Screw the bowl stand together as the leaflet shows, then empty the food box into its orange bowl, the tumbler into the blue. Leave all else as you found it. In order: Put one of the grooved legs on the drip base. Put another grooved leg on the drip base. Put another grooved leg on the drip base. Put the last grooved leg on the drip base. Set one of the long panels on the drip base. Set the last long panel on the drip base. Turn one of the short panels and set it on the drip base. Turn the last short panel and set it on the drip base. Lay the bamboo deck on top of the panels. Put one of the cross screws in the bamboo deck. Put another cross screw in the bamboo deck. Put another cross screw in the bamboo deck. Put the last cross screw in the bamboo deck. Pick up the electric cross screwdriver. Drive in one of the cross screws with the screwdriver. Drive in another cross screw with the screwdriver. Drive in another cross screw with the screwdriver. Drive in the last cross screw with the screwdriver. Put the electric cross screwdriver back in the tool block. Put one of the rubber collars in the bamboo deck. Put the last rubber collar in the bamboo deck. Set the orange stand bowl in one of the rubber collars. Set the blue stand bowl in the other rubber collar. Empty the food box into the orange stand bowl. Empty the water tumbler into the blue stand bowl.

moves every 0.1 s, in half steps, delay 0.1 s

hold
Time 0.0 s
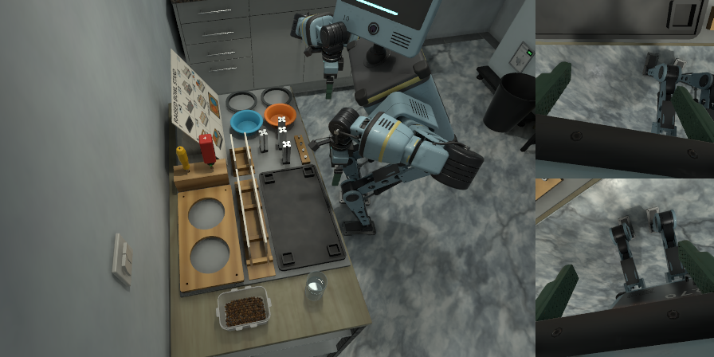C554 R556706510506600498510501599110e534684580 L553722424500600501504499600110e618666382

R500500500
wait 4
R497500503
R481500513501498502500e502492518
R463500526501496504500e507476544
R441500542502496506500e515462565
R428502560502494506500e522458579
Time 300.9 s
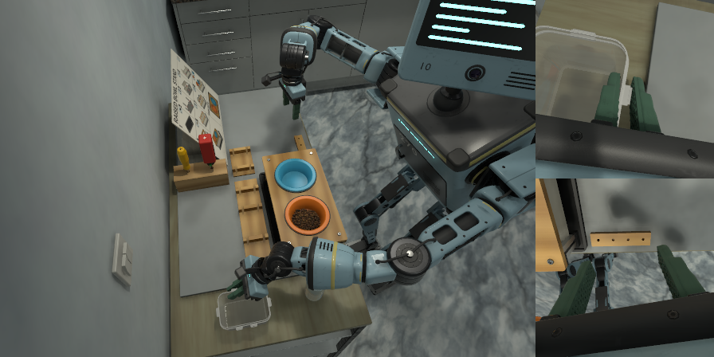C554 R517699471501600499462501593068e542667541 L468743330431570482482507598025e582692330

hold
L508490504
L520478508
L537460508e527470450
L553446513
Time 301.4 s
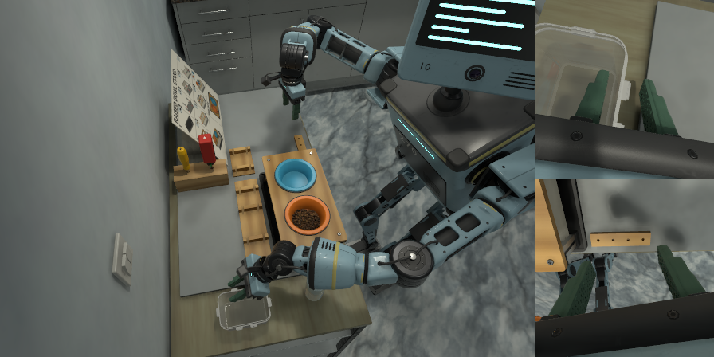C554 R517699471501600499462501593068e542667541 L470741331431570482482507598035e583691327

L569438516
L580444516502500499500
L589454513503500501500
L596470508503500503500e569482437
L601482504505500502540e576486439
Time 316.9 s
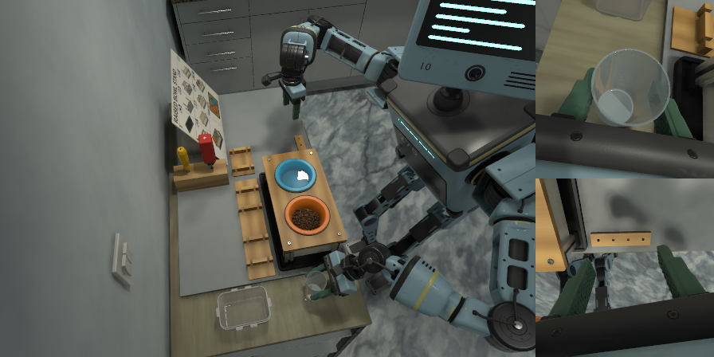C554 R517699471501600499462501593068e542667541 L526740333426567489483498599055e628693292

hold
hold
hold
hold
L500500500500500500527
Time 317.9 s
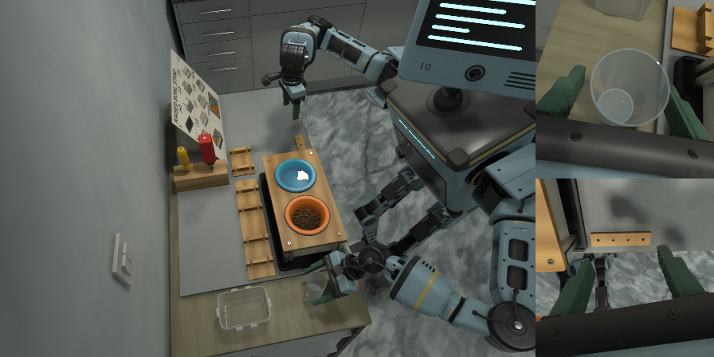C554 R517699471501600499462501593068e542667541 L526740333426567489483498599082e628693292

L534466507
L556448510
L571436509501500497500
L579428502504496488500
L576430492506494476500e542444487
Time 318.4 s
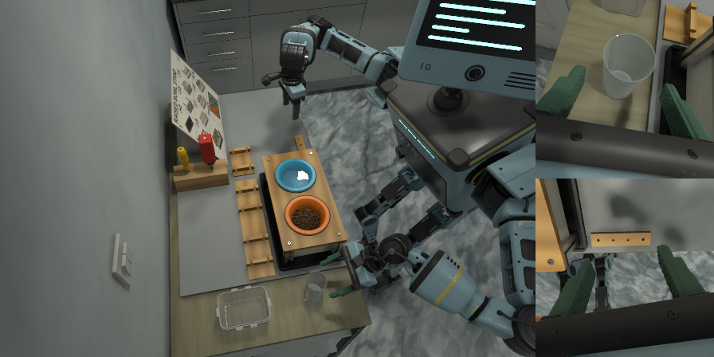C554 R517699471501600499462501593068e542667541 L540728334427568489483498599082e637688289

L568438482509492467500
L562448478510490462500
L560450477512490462500
L558448477512492462500
L558446477512492462500
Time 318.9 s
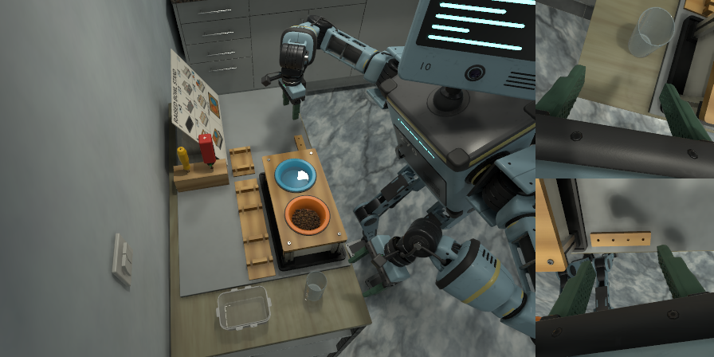C554 R517699471501600499462501593068e542667541 L559711328455589490474497596082e645674287

L560446477510490462500
L560446477510490462500
L560448477512492462500
L558454477512492462500
L552466479509492465500
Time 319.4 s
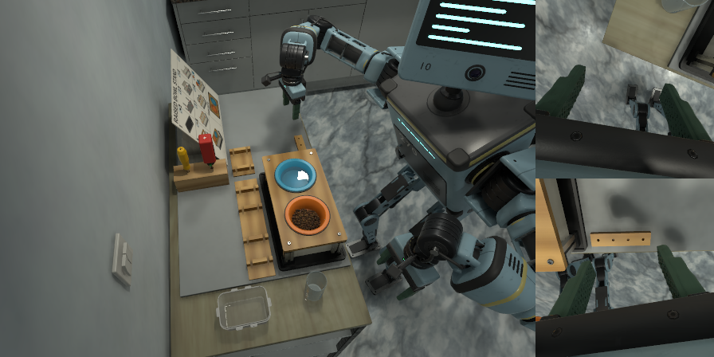C554 R517699471501600499462501593068e542667541 L574698322485599496466499594082e646669288

L536498487506494476500
L517526494504496488500
L505524496e506502498
L501508497
hold
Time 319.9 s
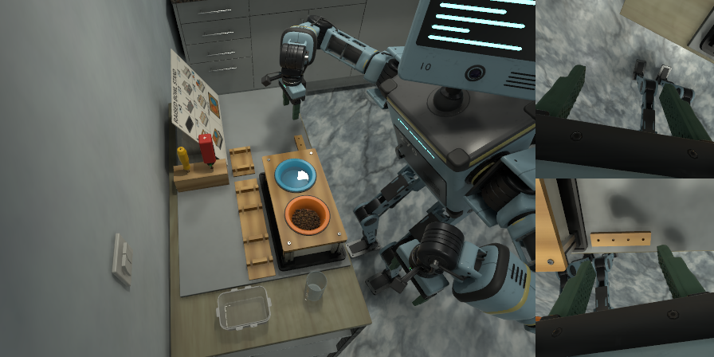C554 R517699470501600499462501593068e542667541 L580699320499600499463500593082e647669288

hold
R499500522
R495500546
R493500570
R490500586
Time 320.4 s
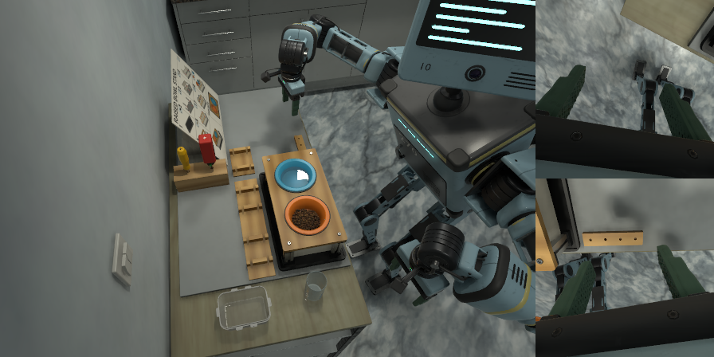C554 R516699479501600499462501593068e547668547 L580699320499600500463500593082e647669288

R489500595
R492500596
R492500596501500502500
R491500588
R493502570
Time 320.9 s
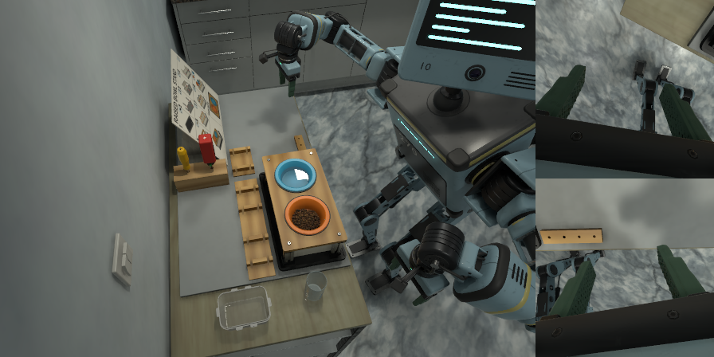C554 R513699505500600498462502592068e562673559 L580699320499600500463500593082e647669288

R495502551500498500500
R496500525
hold
R500500500
hold
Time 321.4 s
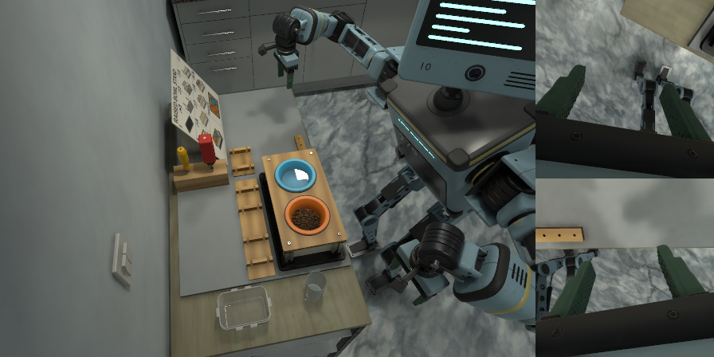C554 R513699511500600498461502592068e566673561 L580699320500600499463500593082e647669288

hold
hold
hold
hold
hold
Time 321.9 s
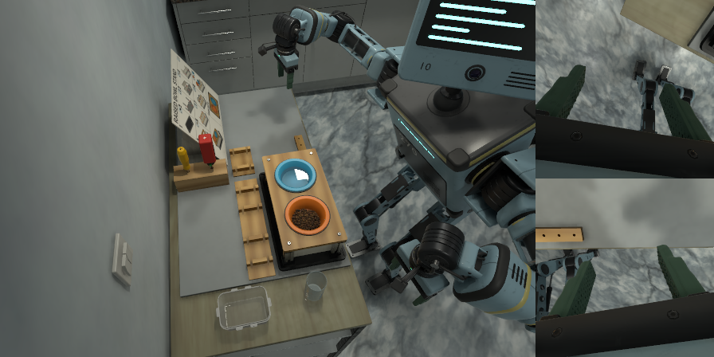C554 R513699511500600498461501592068e566673561 L580699320499600499463500593082e647669288

hold
hold
hold
hold
hold
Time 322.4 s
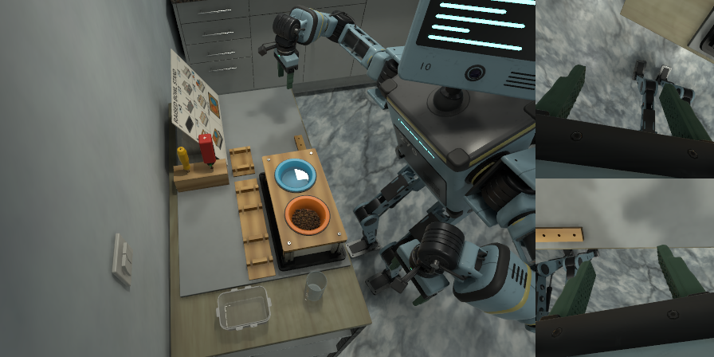C554 R513699511500600498461501592068e566673561 L580699320500600499463500593082e647669288

hold
hold
hold
hold
hold
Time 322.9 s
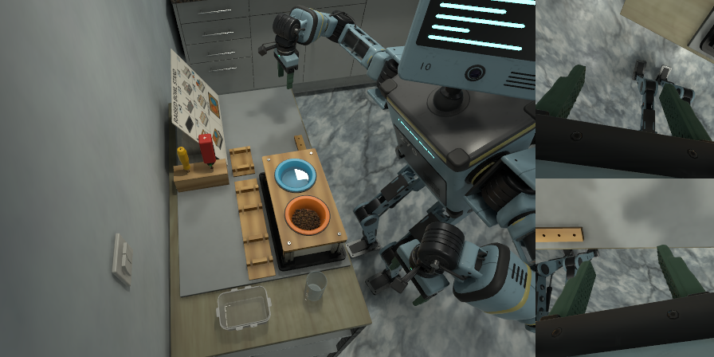C554 R513699511500600498461501592068e566673561 L580699320500600499463500593082e647669288

done
